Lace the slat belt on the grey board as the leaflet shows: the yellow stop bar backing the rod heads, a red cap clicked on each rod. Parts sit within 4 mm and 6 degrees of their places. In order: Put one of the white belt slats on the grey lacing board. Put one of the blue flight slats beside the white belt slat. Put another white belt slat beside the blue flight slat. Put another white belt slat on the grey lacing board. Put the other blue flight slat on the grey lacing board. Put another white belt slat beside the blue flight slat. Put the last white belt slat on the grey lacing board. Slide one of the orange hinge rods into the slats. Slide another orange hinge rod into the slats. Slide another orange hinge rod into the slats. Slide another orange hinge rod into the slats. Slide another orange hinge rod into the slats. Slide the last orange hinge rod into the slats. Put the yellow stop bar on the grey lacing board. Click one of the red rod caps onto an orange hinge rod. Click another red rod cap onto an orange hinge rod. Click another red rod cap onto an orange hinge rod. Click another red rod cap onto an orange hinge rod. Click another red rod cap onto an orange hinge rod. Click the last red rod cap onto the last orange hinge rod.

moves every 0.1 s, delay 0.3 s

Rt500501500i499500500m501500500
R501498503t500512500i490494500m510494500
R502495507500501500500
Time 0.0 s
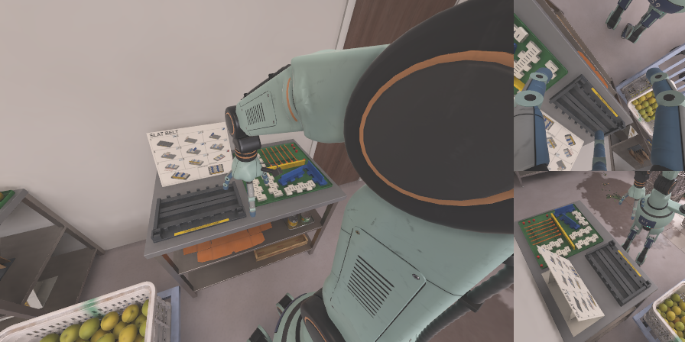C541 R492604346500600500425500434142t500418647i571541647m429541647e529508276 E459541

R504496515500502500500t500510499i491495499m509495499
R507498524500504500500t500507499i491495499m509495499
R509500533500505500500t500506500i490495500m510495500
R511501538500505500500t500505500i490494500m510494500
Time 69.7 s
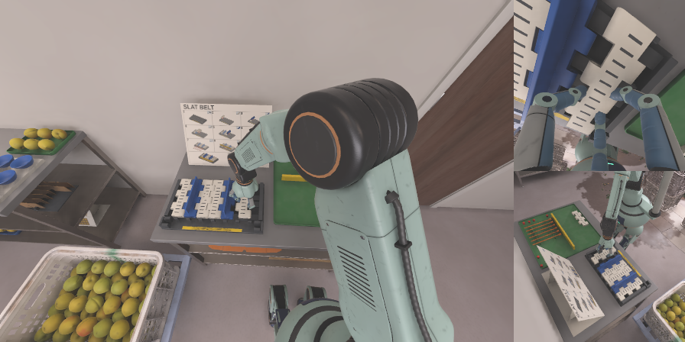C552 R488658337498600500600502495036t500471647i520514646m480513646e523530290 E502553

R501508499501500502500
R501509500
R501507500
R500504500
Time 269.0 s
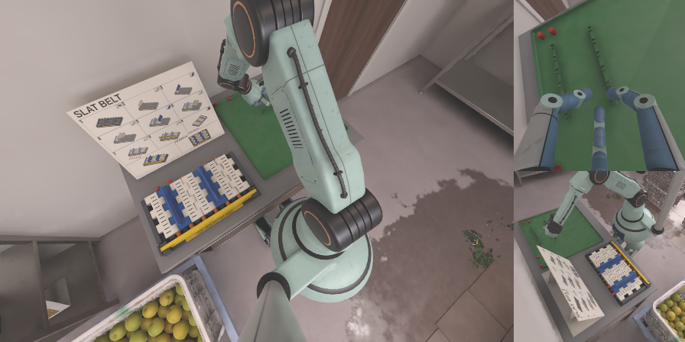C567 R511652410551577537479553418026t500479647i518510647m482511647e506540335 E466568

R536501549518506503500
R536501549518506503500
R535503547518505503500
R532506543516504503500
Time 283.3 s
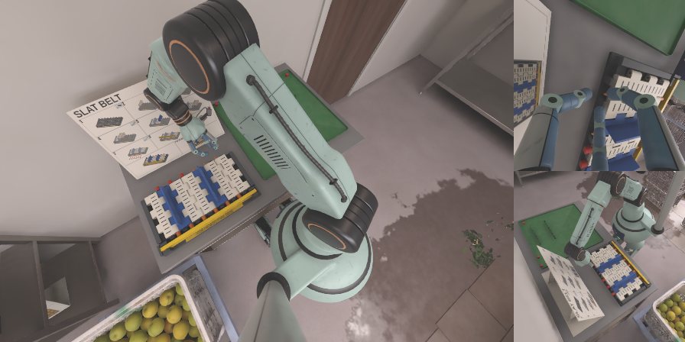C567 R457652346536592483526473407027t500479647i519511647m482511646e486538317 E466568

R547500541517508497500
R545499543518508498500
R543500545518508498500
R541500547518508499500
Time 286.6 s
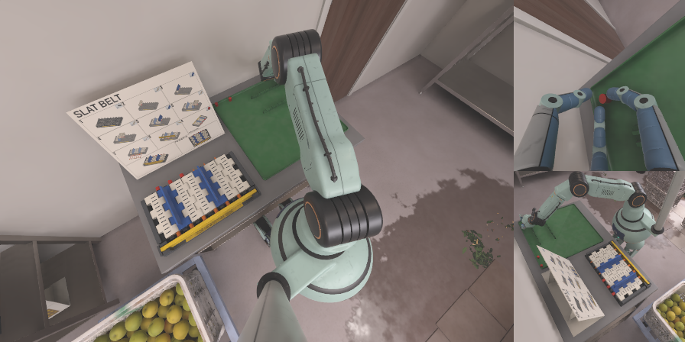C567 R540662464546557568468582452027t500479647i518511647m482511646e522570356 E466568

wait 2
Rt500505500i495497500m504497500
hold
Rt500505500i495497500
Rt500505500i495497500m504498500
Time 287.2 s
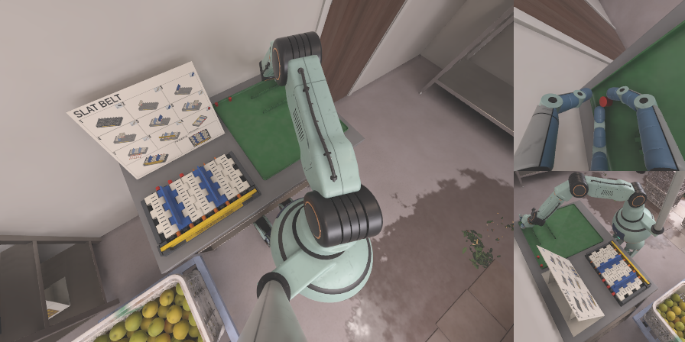C567 R540662464546557568468582452026t500479647i518511647m482511646e522570356 E466568

Rt500505500i499500499m501500500
Rt500505500m500501500
Rt500505500
Rt500505500i499500500
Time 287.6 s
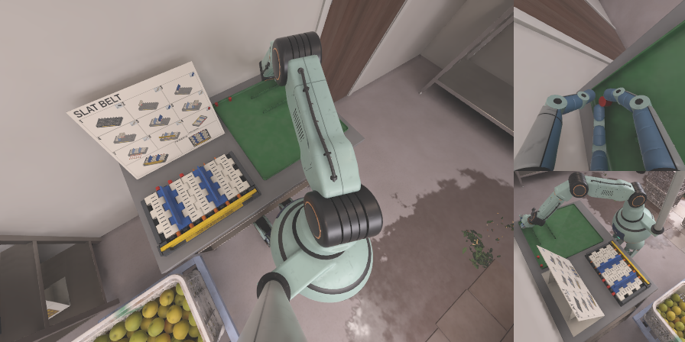C567 R540662464546557568468582452015t500486647i514507648m485508647e522570356 E466568

Rt500505500i499500500
Rt500502500m502499499
Rt500502498i495497497m506496497
Rt500505496i490494495m511494495
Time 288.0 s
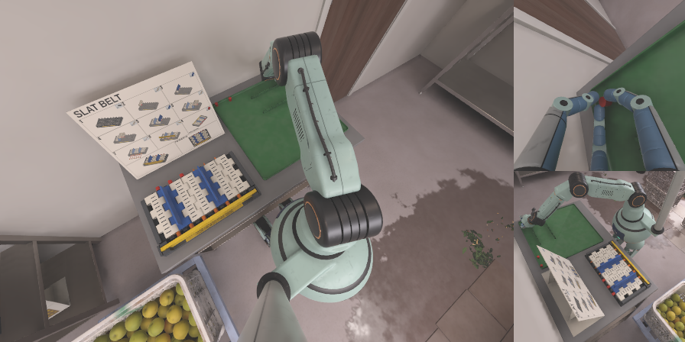C567 R540662464546557568468582452013t500492647i514508647m484509647e522570356 E466568

Rt500508494i486492492m514492492
Rt500507496
Ri487495493
Rt500505497m513496494
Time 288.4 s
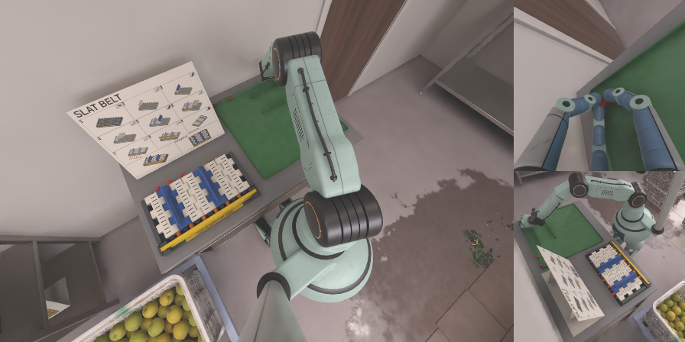C567 R540662464546557568468582452006t500496644i513505646m486506646e522570356 E466568

hold
Ri486496493
hold
R499494499t500505498
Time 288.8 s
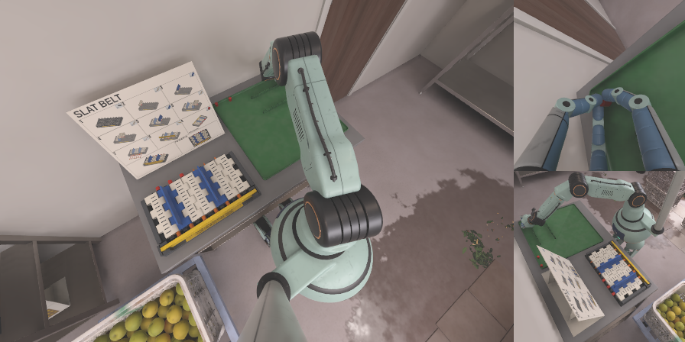C567 R540662464546557568468582452005t500497644i513505646m487506645e522570356 E466568

R498483496499499500500
R492479484495498499500
R483485465489497497500
R476493452484496496500
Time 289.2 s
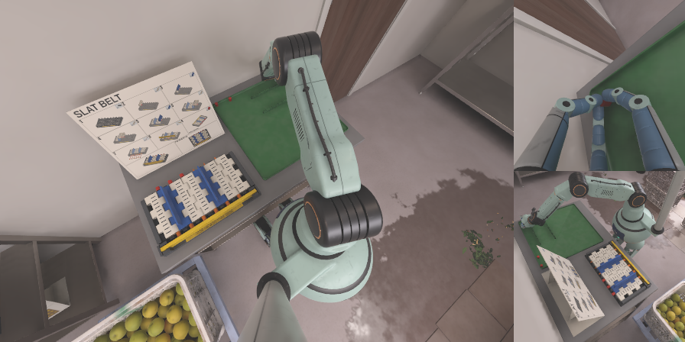C567 R540660464546557568469582452005t500497644i513505646m486506645e522567355 E466568

R473497446482495496500t500504497
R472499445482495496500i486496493m514496493
R472500445482495496500
R472500444481494496500
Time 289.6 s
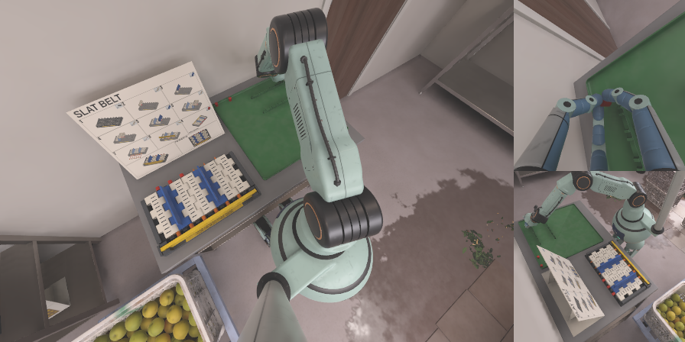C567 R532654448545566560475574437005t500497644i513505646m486506645e517552347 E466568

R473500445481494497500
R471500445481494498500
R470500446481493498500t500504498
R469500448481493499500
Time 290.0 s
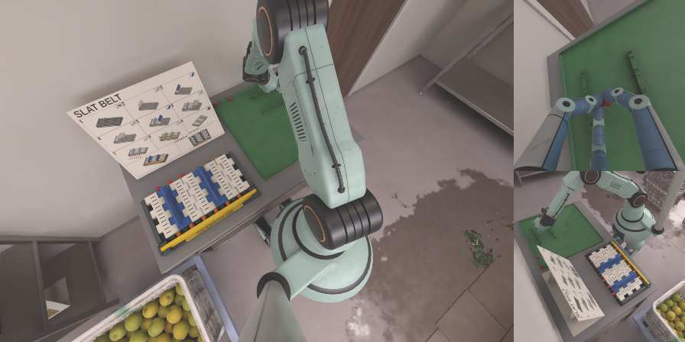C567 R520654423544577546486556419005t500497644i513505646m487506645e511541339 E466568

R466500449481493499500i485497493
R464500449481492499500
R463501451481492500500
R460500454481492501500
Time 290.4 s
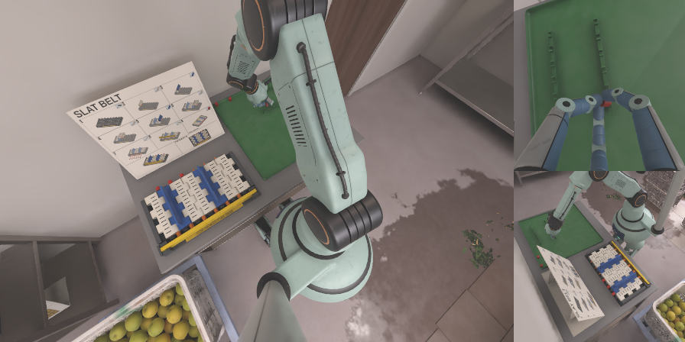C567 R505654397542587527498530405005t500497644i513505646m487506645e506535331 E466568

R458500455482492501500
R456500456482492502500
R455501457481492503500
R453501460482492503500
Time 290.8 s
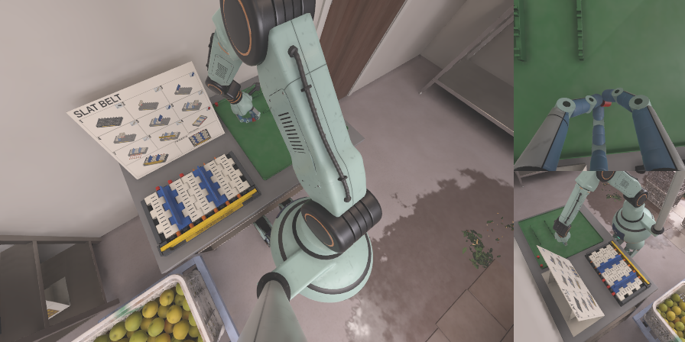C567 R488654376540591509510505401005t500497644i513506646m486506645e499534325 E466568

R452501461482492503500
R451501462482492504500
R450501462482492505500t500503498
R450501462483492505500i485496492
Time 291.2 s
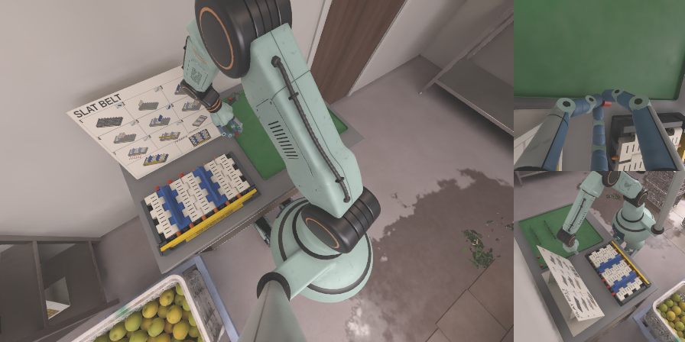C567 R471655360537592492521483404005t500497644i513506646m486506645e491538321 E466568

R451501462483492505500m515496493
R451501463483492506500
R452501463483493507500
R462506470487494506500
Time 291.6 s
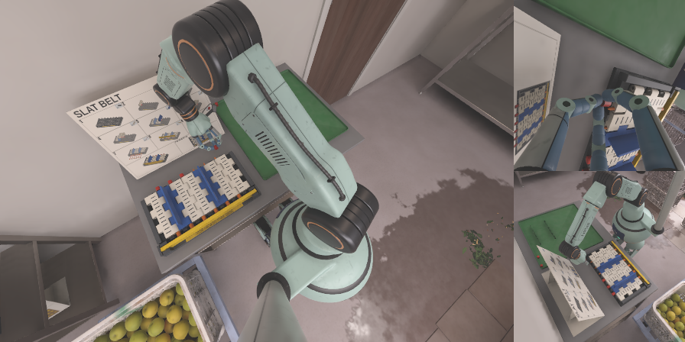C567 R450655343534590474534462414005t500497644i513506646m486506645e481546319 E466568

R477514482492497504500
R490515492496499502500t500503499
R496509497
R498504499499500501500
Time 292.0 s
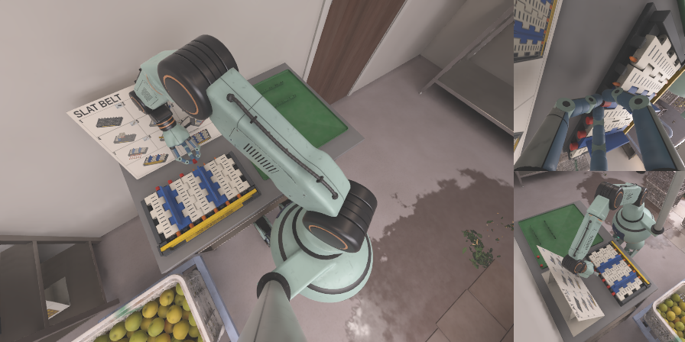C567 R432656329531586459546449428005t500497644i513506646m487506645e473555317 E466568

hold
Ri484497492
hold
hold
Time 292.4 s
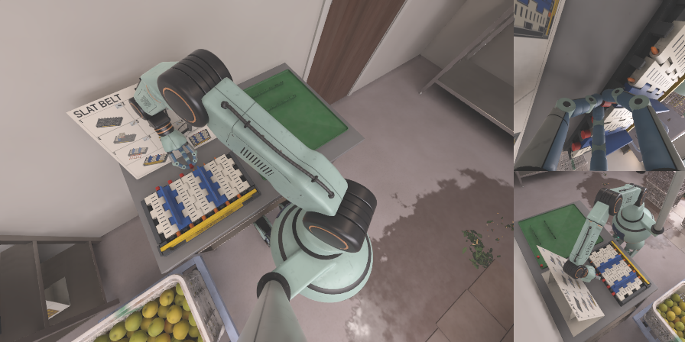C567 R430660328530585457547447429005t500497644i513506646m487506645e472558317 E466568

R502500497501500500500
R504500494501499501500
R504500493501499501500
R504500494
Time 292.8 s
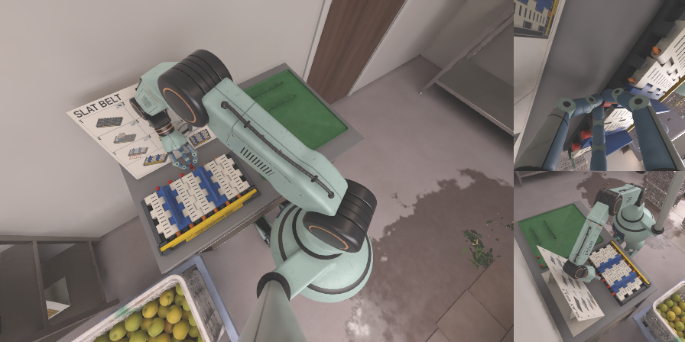C567 R430660328530585457547448429005t500497644i513506646m486506646e472557317 E466568

R504500494
R503500494
R504500494
R503500495t500502499i485497492m515498493
